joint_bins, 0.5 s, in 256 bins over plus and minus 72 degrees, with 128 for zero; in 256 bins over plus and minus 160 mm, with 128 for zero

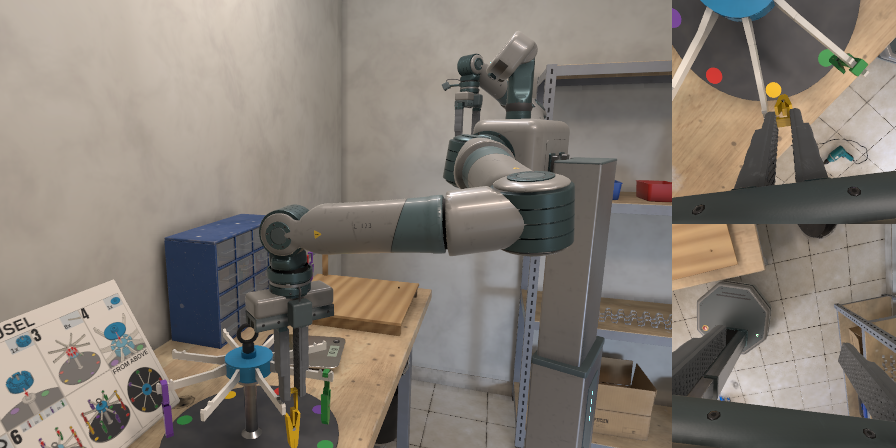R joints 134 67 -85 126 -46 114 -111, 337 -352 548, 0 0 -100, 0 -100 0, 128. L joints 98 128 -104 105 83 -84 -43, 133 754 173, 0 0 -100, -36 -93 0, 15. Torso joints 897. Base. Camera -336 1221 571, 62 -76 -19, -78 -63 0

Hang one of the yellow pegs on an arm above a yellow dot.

128 128 128 128 128 128 128 255 128 127 128 125 128 128 127 0 128 128 128 128
